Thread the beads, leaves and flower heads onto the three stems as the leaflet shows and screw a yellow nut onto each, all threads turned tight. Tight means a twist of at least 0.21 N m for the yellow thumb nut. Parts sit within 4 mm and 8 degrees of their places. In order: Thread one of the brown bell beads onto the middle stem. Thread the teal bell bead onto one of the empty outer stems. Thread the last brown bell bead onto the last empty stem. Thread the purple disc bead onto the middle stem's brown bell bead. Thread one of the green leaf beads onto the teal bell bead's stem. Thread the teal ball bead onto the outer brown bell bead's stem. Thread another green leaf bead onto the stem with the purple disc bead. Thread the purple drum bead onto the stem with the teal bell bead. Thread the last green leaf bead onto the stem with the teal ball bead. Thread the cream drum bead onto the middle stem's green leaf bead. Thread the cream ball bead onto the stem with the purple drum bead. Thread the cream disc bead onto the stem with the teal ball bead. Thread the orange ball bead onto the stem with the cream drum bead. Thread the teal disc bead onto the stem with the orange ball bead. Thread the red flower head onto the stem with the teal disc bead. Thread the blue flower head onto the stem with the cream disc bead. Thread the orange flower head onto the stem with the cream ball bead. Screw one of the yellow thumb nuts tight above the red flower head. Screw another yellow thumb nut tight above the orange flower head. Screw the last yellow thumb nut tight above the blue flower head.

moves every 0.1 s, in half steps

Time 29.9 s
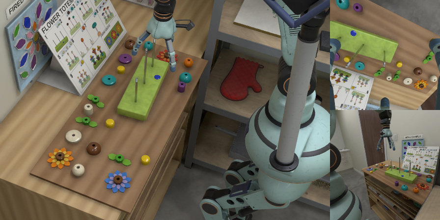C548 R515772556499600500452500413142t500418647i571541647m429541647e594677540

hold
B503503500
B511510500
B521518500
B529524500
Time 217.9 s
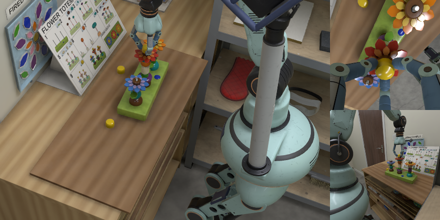C548 R505788580500600500594500466027t500479646i518511646m481511646e569679544

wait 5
Rm506494497
hold
hold
R498498501500496500500t500502500i497498499m503497499
R498498501500492500500t500501500i500500501m500501500
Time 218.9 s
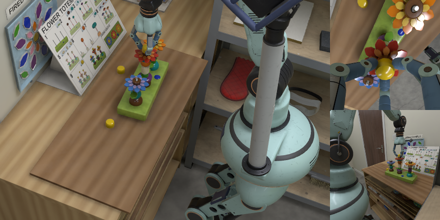C548 R505788580500600500595500468027t500479646i519511646m480511647e569679544

R500498500500486500500t500498500i502501500m498501500
R500498500500474500500t500496500i503501500m497502500
R500498500500438500500i503501499
R500500500500402500500
R500500500500386500500t500499500i502501500m499501500
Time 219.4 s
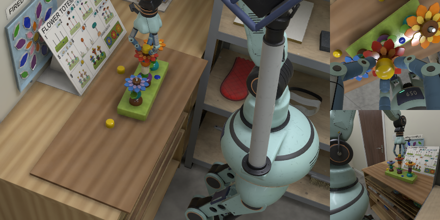C548 R505788580500600500597500524035t500475646i522513646m477513647e569679543

R500500500500384500500t500498500m499501500
R500500500498382501500i502501501
R500500500498380501500
R500500500500382500500
R500500500500382500500
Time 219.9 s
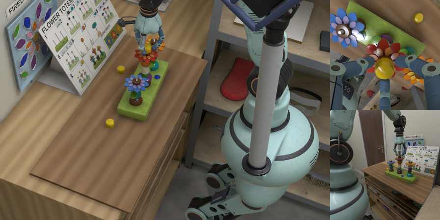C548 R505788580500600500521500598038t500473646i524514647m477514647e569679543

R500500500498380501500
R500500500498382501500
R500500500500382500500
R500500500500382500500
R500500500498382501500
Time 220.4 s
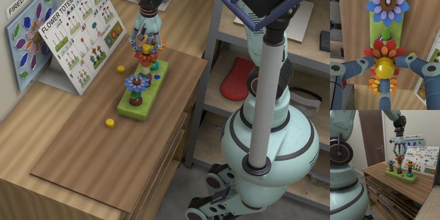C548 R505788580500600500421500561038t500473646i524514647m477514647e569679543

R500500500498380501500
R500500500500382500500
R500500500500382500500
R500500500500382500500
R500500500500380500500
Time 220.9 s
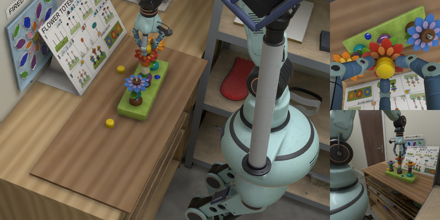C548 R505788580500600500410500456038t500473646i524514647m477514647e569679543

R500500500498380501500
R500500500498382501500
R500500500500382500500
R500500500501382502500
R500500500500382500500
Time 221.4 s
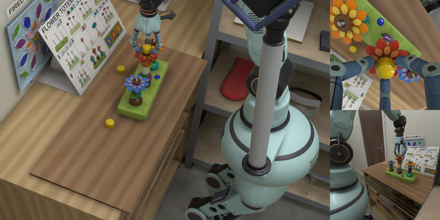C548 R505788580500600500501500400038t500473646i524514647m477514647e569679543

R500500500500380500500
R500500500498382501500
R500500500498390501500
R500500500500432500500
R500500500501476502500
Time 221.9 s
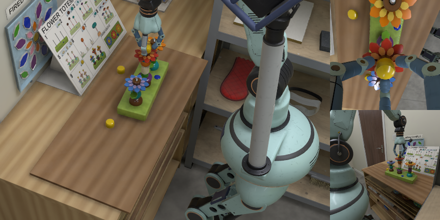C548 R505788580500600500577500436038t500473646i524514647m477514647e569679544

hold
R500500500500500500500
Rt500504501i495497500m505497500
R500500500500504500500
R500500500500510500500t500505500i495497500
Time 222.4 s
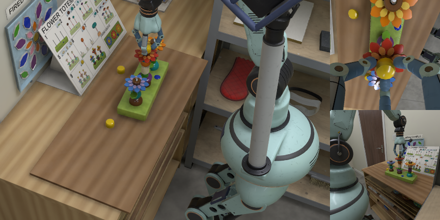C548 R505788580500600500575500434030t500476647i520512647m480511647e569679544

R500500500500514500500t500506500i495497500m505497500
R500500500500524500500t500506500i499499500m501500500
R500500500500562500500t500505498i493496497m506496497
R500502500500600500500t500513493i481490490m517489490
R500502500501614497500t500521488i471485481m526483482
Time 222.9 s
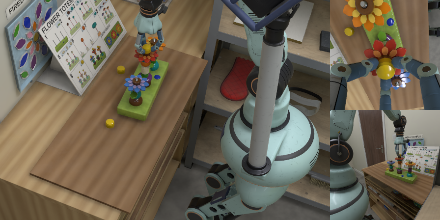C548 R505788580500600500528500404025t500480646i519509647m483511646e569679544

R500500500501618497500t500522488i470485480m528482481
R499498498500618500500
R499498498501620502500m527483482
R500498500500620500500i470487481m526483482
R500498500500618500500m526482482
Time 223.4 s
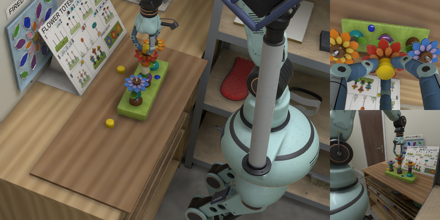C548 R505788580500600500426500432024t500481646i519508646m484511646e569679544

R498498501500620500500
R498498501500620500500i469488481
R498498501500620500500
R498498501502620499500
R498498501502618499500i468489480m525481482
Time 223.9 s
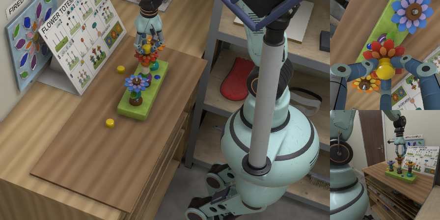C548 R505788580500600500407500537024t500480646i519507646m484511646e569679544

R498498501500620500500
R498498501500620500500i468491480m524480482
R498498501500620500500
R498498501502620499500i467493481m523479482
R498498501502616499500
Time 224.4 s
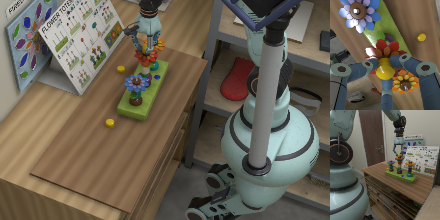C548 R505789580500600500492500600024t500481646i520504646m486514646e569679544

R498498501500588500500i465497481m521476482
R500500500500468500500
Ri464500481m519472482
hold
Ri468495481m524477481
hold
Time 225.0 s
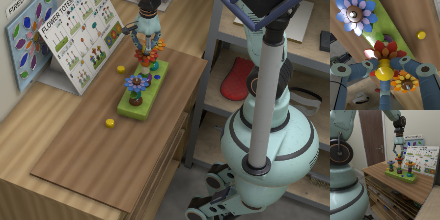C548 R505789580500600500488500599023t500481646i517508646m482511646e568679544

R502500499500500500500
Ri468496481
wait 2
R503500501t500515493i476497488m519483488
Rt500504498i493499497m506494497
R504500501t500499500i501501500m499500500
Rt500497500i503502500m497501500
R504500501t500495500i504504500m495502500
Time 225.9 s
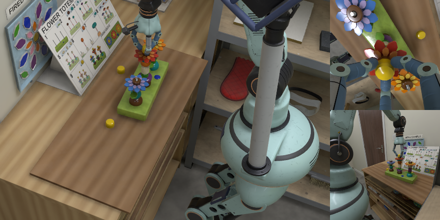C548 R505788580500600501488499599028t500479646i520508646m480513646e569679543

Rt500492500i507507500m492503500
Ri507507500m495502500
Ri504504500
R500496500
R500478500i499500500
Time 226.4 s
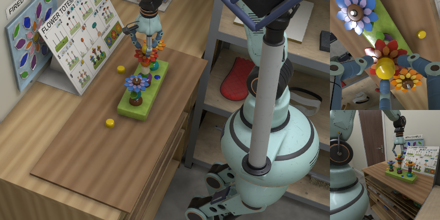C548 R506788580500600500488500599044t500471646i526515646m474515646e569679543

R496458495
R486442481500492500500
R475440466498480501500
R463468447498456501500
R452504431500432500500
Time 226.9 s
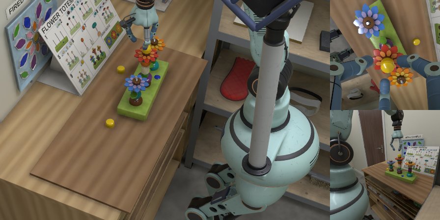C548 R502776575499600500477500597043t500471646i526515646m474515646e572677540

R444542421499418498500
R442570415498414501500
R443588417498412501500
R447594422498412501500
R450600427498414501500
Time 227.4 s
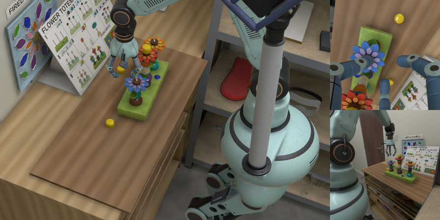C548 R485795550501600500410501544043t500471646i526515646m474515646e556684537

R454604433497420503500
R460610439497438503500
R469606453499462503500
R481588472501482502500
R493564490
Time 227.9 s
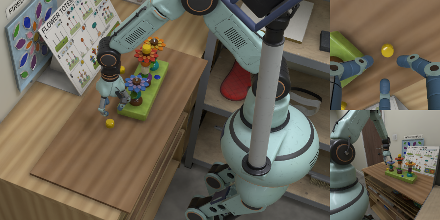C548 R476822536501600500400501497043t500471646i526515646m474515646e537698534

R499534498
R500510500498502501500
hold
hold
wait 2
R501502502
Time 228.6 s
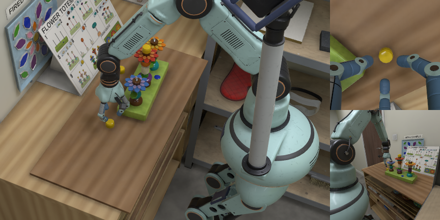C548 R476826536501600499400501498043t500471646i526515646m474515646e535700534

hold
hold
R500502500
R497518499501500502500
R496536499
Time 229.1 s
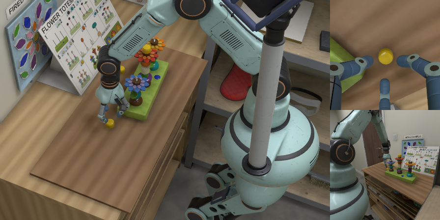C548 R476829536500600500400500498043t500471646i526515646m474515646e534701534

R496546499
R498548501
R500536500
R500522500
R500510500
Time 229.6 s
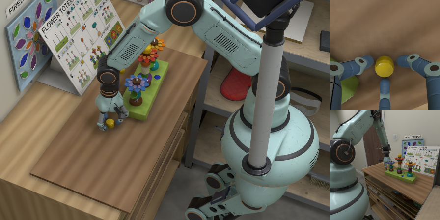C548 R475838536500600500400500498043t500471646i526515646m474515646e528707534

hold
hold
Rt500505500i496498500m505498500
Rt500511500i491495500m510495500
Rt500511500i491494500m510494500
Rt500511500i491494500m510494500
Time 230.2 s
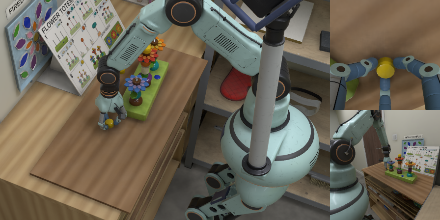C548 R475838536500600500400500498028t500479647i520512647m481511647e528707534

Rt500501499i499499499m502499499
Rt500504497i494496496m506496496
R500502500t500507495i490494493m511494493
Rt500508496
R500496500m509495495
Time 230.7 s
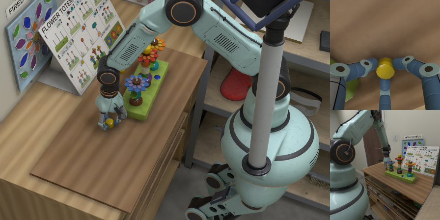C548 R475839536500600500400500498026t500479646i519511645m482510646e528707534

R501472502i491495497
R503440503
R507408510500496500500
R511384522500488500500
R519374536500466500500
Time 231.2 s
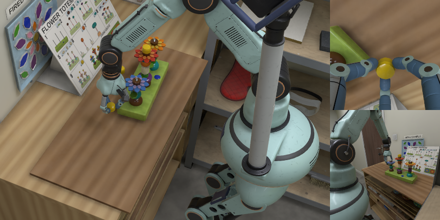C548 R477816539499600500400499491026t500479646i519511646m482510645e539696535

R526376544499444498500
R531382553501426497500
R533392561501416497500
R538406570499410498500
R543420579499410498500
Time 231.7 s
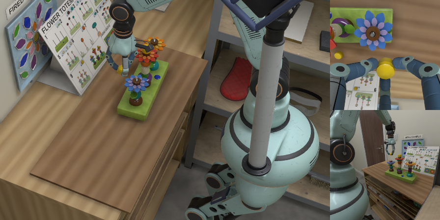C548 R486787556499600500433499426026t500479646i519511646m482510645e559683538

R547438586500410500500
R552452593500408500500
R557470604502410499500
R562484611502410499500
R565500616502412499500
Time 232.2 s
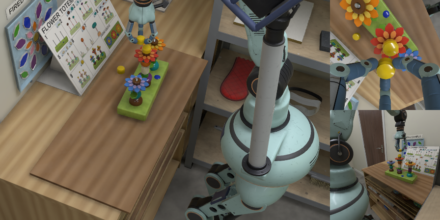C548 R501778583499600499511499401026t500479646i519511646m482510645e569679543

R565512616502420499500i490495496m508494497
R555530598502440499500
R543544577502462499500
R525550547502482499500
R511550522
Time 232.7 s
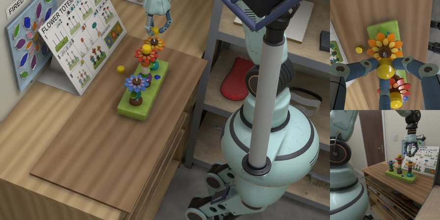C548 R513787604499600499549500413026t500479646i518511646m481510646e568682551

R504532505
R503510501502500499500
R500500500
Ri492494496m509495496
hold
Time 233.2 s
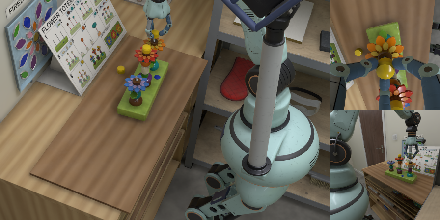C548 R513790604500600500549500413026t500479646i518511646m481510646e567683553

hold
R500504500t500509496i490493495m511494495
R500510500
R500516500
R500518500
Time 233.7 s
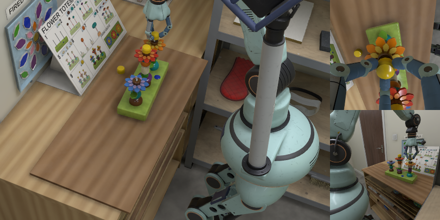C548 R513793604500600500549500413026t500479646i519510646m482510646e566683553

R500516500
R500512500500508500500
R500508500499550498500
R500502500499594498500
R499500498500614500500
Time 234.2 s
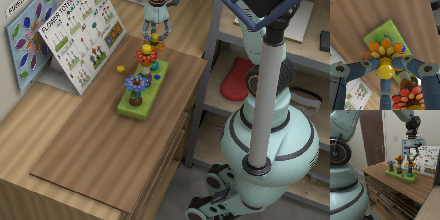C548 R513795604500600500504500400026t500480645i519510646m482511646e565684555

R501500497500618500500i488494494m510492494
R500500500500618500500
R500500500499618498500
R500500500499618498500
R499500498500620500500i488496495m510492495
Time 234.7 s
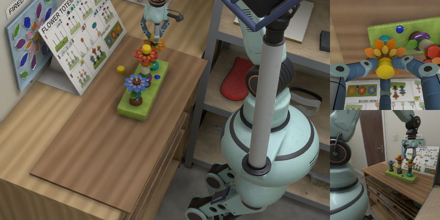C548 R513795604500600500412500452026t500479646i519510646m482511646e565684555

R499500498500620500500
R500500500500620500500
R498500501500620500500
R498500501500618500500
R500500500500618500500
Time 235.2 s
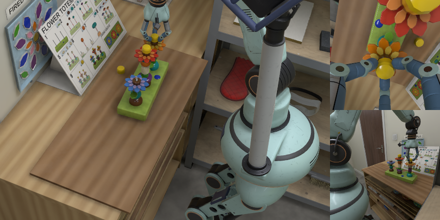C548 R513795604500600500419500558026t500479646i518510645m482510646e565684555

R500500500502620499500
R498500501502620499500
R498500501500620500500
R500500500500618500500
R500500500500616500500
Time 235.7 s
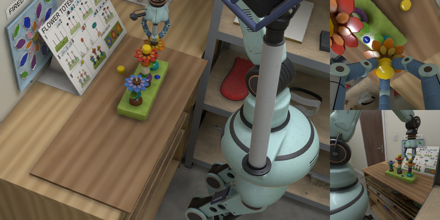C548 R513795604500600500517500599026t500479646i518511645m482510646e565684555

R500500500502620499500
R500500500502618499500
R500500500502620499500
R500500500500620500500
R500500500500618500500
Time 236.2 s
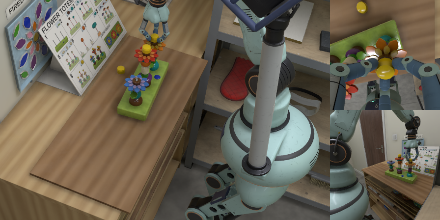C548 R513795604499600500596501527026t500479645i518511646m482510646e565684554

R500500500501618497500
R500500500501618497500
R500500500500610500500
R502500499500570500500
hold
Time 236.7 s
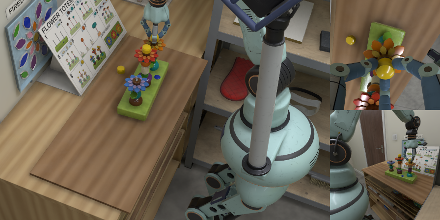C548 R513795604500600500583500444026t500479645i518511646m482510646e565684554

hold
hold
R500500500500496500500t500505498i495497497m506496497
R499500498500492500500t500501500i499500500m501500500
R499500498500486500500t500498500i502501500m498501500
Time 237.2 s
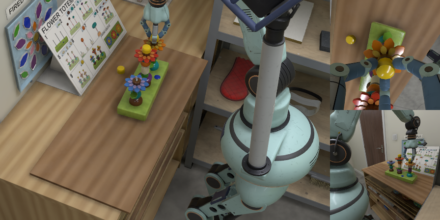C548 R513795604500600500585500448028t500478646i519511646m481510646e565684554

R500500500500476500500t500496500i503502500m497502500
R500502500500440500500
R500500500500402500500
R500500500498384501500t500499500i502501500m498502500
R500500500498380501500t500498501i502501501
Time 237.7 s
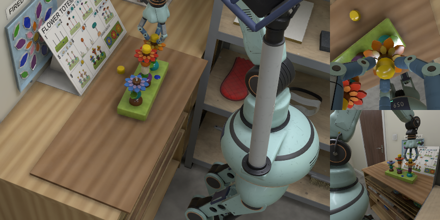C548 R513795604500600500598500522035t500475646i522513646m478513646e565684554

R500500500500382500500
R500500500500380500500
R500500500500382500500t500499500m499500500
R500500500498382501500
R500500500498382501500
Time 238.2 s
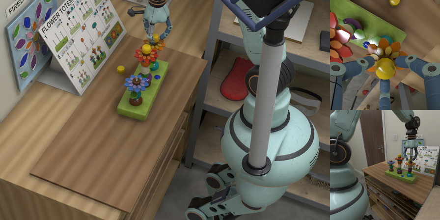C548 R513795604500600500523500597039t500473646i524514647m476513646e565684554

R500500500498380501500
R500500500500382500500
R500500500500382500500
R500500500498382501500
R500500500498382501500
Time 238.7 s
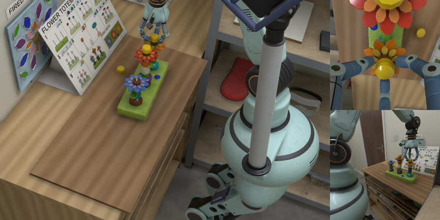C548 R513795604500600500422500563039t500473646i524514647m476513646e565684555

R500500500500382500500
R500500500500380500500
R500500500498382501500
R500500500498382501500
R500500500500380500500
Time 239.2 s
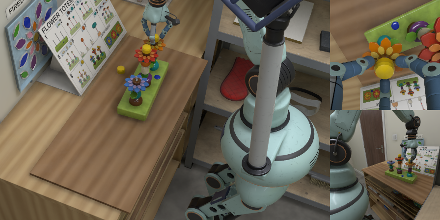C548 R513795604500600500410500457039t500473646i524514647m476513646e565684555

R500500500501382502500
R500500500498382501500
R500500500500382500500
R500500500500380500500
R500500500500382500500
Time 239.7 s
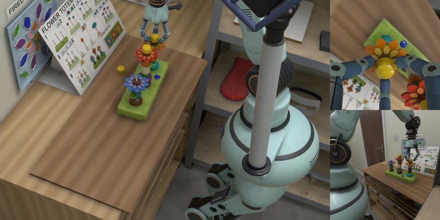C548 R513795604500600500499500400039t500473646i524514647m476513646e565684555

R500500500498382501500
R500500500498390501500
R500500500501430502500
R500500500501476502500
R500500500500496500500
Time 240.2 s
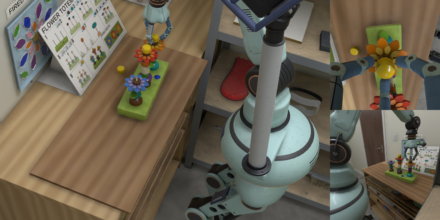C548 R513795604500600500560500420039t500473646i524514647m476513646e565684554

hold
Rt500506500i495497500m505498500
R500500500500504500500t500512500i490494500m510495500
R502500499500508500500t500512500i490494500m510495500
R500500500500514500500t500500499i498499499m501499500
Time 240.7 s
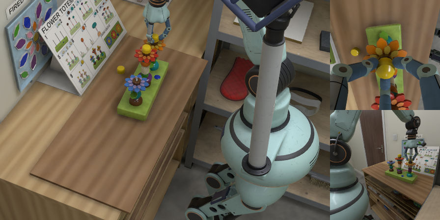C548 R513795604500600500556500417027t500480648i519511648m481511648e565684555

R500502500500526500500t500502497i495497496m504497497
R500502500500562500500t500504496i492496494m506495495
R500500500500598500500i492496496
R500498500502616499500m505496497
R500498500501618497500i493497497
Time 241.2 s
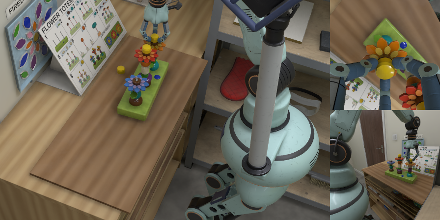C548 R513795604500600500483500401027t500479646i519510646m482511646e565684554

R500498500500620500500
R500498500500620500500
R500498500500618500500
R500498500500618500500
R500498500500620500500
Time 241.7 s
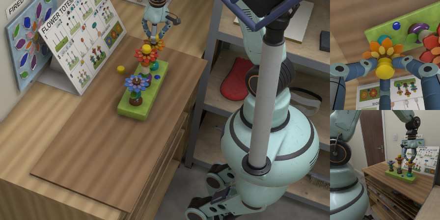C548 R513795604500600500404500473027t500479646i519510646m481511646e565684555

R500498500499620498500
R500498500499620498500
R499498498502618499500
R499498498502618499500
R499498498500618500500
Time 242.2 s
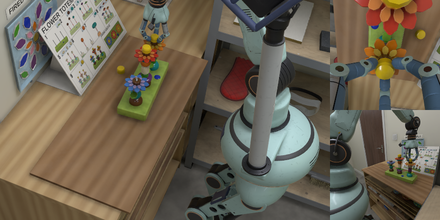C548 R513795604500600500434500575027t500479646i518510646m481511646e565684555

R500498500500620500500
R500498500500618500500
R499498498500618500500
R500498500500620500500
R500498500500618500500
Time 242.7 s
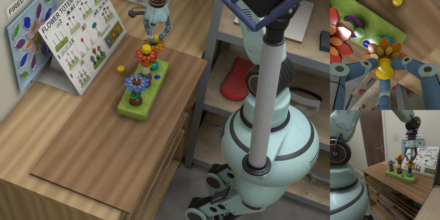C548 R513796604500600500539500592027t500479646i518510646m481511646e565684555

R500498500502620499500
R500498500502618499500
R497498499500618500500
R498498501500620500500
R500498500500618500500i493497497m505494497
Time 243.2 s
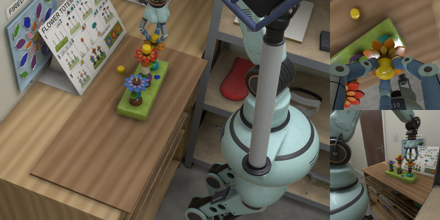C548 R513796604500600500600500505027t500479645i518511646m481511646e565684555

R500498500502620499500
R500498500501610497500
R500498500500568500500
R500498500500524500500
R500498500500504500500t500503499i495498498m505496498
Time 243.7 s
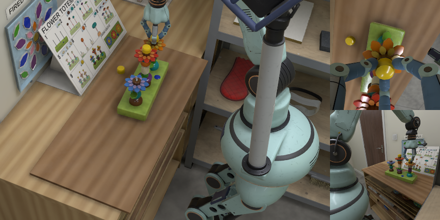C548 R513796604500600500583500444027t500479645i518511646m481510646e565684555

Rt500502500i497499499m504497499
Rm503498499
R500498500500496500500t500501500i499499500m501499500
R500500500500492500500t500499500i501500500m499500500
R500500500500486500500t500497499i502501499m497501499
R500500500500474500500t500497499i503501499m497501499
